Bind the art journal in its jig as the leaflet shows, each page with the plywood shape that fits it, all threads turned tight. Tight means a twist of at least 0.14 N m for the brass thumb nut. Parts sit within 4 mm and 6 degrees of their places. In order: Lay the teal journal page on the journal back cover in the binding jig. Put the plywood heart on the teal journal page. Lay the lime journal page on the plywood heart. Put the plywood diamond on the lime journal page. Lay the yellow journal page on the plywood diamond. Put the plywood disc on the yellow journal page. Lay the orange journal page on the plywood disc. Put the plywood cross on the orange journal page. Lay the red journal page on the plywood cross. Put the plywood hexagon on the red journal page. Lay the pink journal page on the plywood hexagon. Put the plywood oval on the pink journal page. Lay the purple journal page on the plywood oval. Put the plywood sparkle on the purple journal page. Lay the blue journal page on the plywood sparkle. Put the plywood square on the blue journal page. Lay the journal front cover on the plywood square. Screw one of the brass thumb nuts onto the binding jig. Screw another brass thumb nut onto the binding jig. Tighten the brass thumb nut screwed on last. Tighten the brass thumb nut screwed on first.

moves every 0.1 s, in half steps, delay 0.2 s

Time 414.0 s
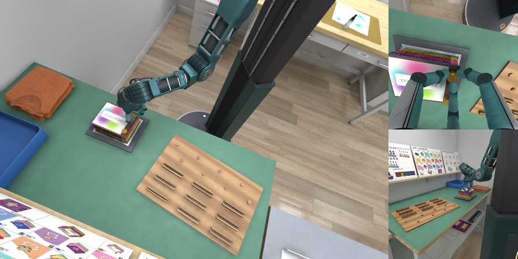C563 R462695356499600500562500421016t500482652i514508651m486508651e522644385

R500500500501428498500t500498500i501501500m499501500
R502500501500392500500t500498500m498501500
R501500502500384500500t500499501i501501501m499500501
R499500502499382502500i499499500m501500500
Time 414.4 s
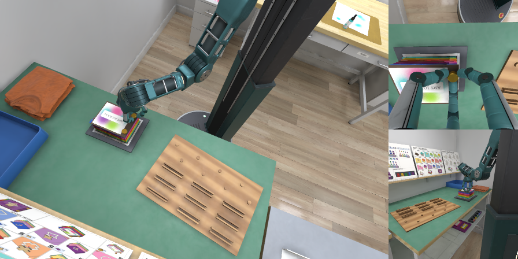C563 R462695356501600500576500435021t500480652i516509652m485509652e526647388

R500500500498384501500t500505498i493496497m507496497
R500500500498410501500t500501500i499500500m500500501
R498498501498450501500t500502500m498501501
R498498501500512500500t500503499i495497498m504498498
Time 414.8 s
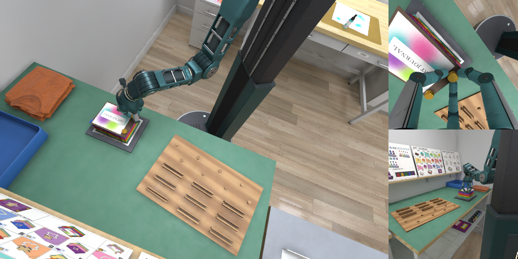C563 R462695357501600500599499511019t500481652i515509652m486508651e532650396

R500502500500572500500t500506497i491495495m509495495
R501502498500606500500i493496496m508496496
R501500498500616500500i493496496m508495496
R501500498500618500500t500507497i491495495m509494495
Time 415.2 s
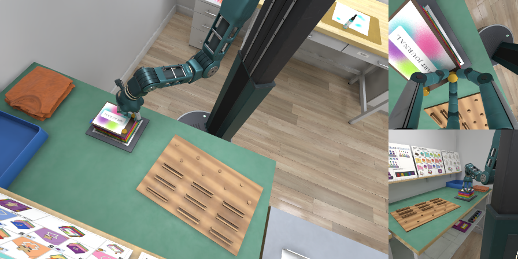C563 R462695357500600500600500492017t500482651i514508651m485508652e530649393

R498498499502618501500
R498498499502592499500t500503499i496498498m504498498
R500498500502552499500t500499500i501500500m499500500
R500500500501490498500t500498500m499501500
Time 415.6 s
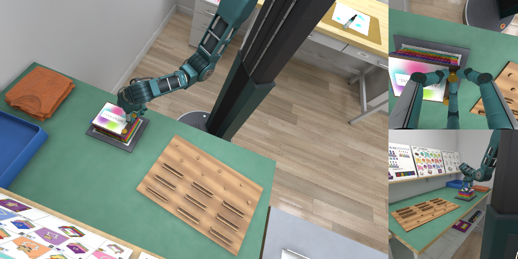C563 R462695357500600499562500422017t500482651i514508651m486508651e522644385

R500500500500430500500t500498500i501501500m498501500
R501500502500392500500t500498500i501501500
R501500502500382500500t500499501i502501501m499500501
R501500502500382500500t500503501m503499501
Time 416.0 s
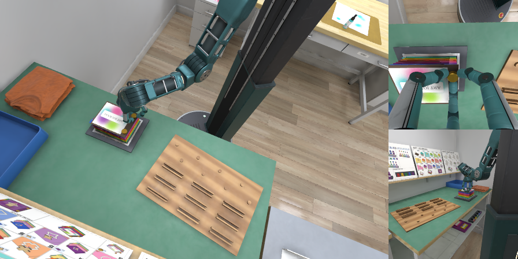C563 R462695356500600500576500435022t500480652i516509652m484509652e526647388

R500500500499384502500
R498500499498412501500t500505500
R500500500498450501500t500503498i495497498m504498498
R502500501500512500500t500507496i489494495m511494494
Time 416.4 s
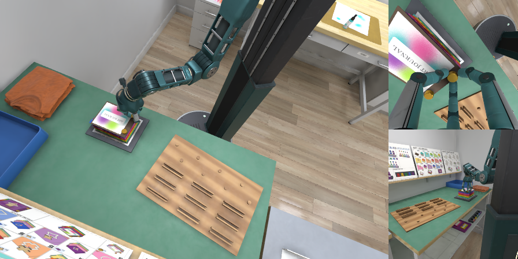C563 R462695357500600501599500512021t500481653i517510652m485509653e532650396

R502500501500570500500t500509495i487492493m514492492
R500500500500606500500t500508496i490494495m511493493
R500500500500618500500t500509496i489494495m512493493
R500498500500618500500t500510495i488493493m514492492
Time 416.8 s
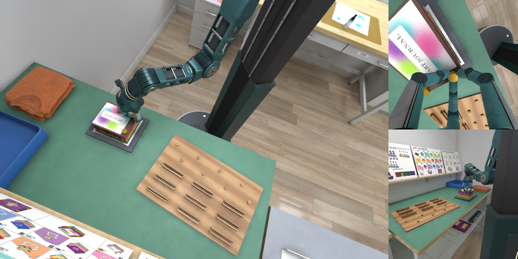C563 R462695357500600500600500492017t500483652i515508651m487508652e530649393

R500498500500616500500t500511495i487493493m515491491
R500498500502590501500
R500498500502552501500
R502498501501522498500t500510496m514491492
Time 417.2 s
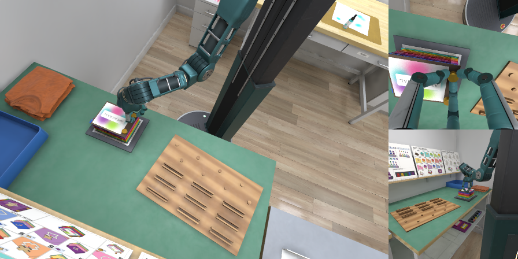C563 R462695357500600499562500422016t500483651i514508651m487508652e522644385

Rt500507497i492495496m510494495
Rm510493494
R502498501500500500500i491495496m511493494
Rm510493494
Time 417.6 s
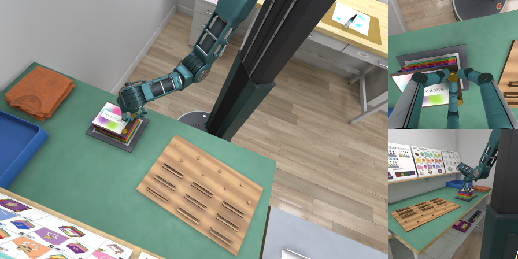C563 R462695357500600500549500413017t500483652i514508651m486508652e521643384

Rt500506497i492496496m509494495
R502500501500498500500t500503499i497498498m504497498
R502500501500496500500t500499500i501500500m499500500
R500498500500466500500
R500500500500424500500t500498500i501501500m499501500
R502500501500394500500t500498500i502501500m498501500
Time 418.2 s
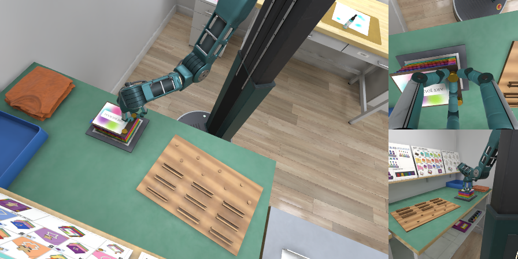C563 R462695357500600500552500414019t500481652i516509652m485509652e522644384

R501500502500384500500m501500500
R499498502498382501500t500503499i497498499m504498498
R500500500498384501500t500508497i490494496m510494495
R498500499499410502500t500502501i499499501m499500501
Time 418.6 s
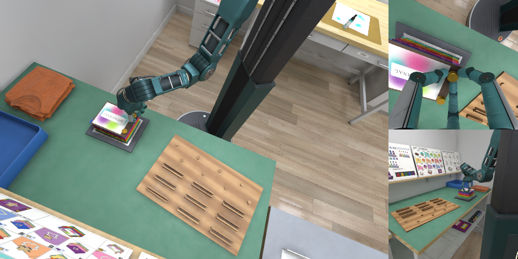C563 R462695357501600501596499472022t500479652i517510652m484509652e530649393

R498500501499450502500t500501500i499500500m502499500
R500500500498512499500t500506497i493496496m508495496
R500502500498572499500t500507496i489494494m512493493
R500500500500606500500
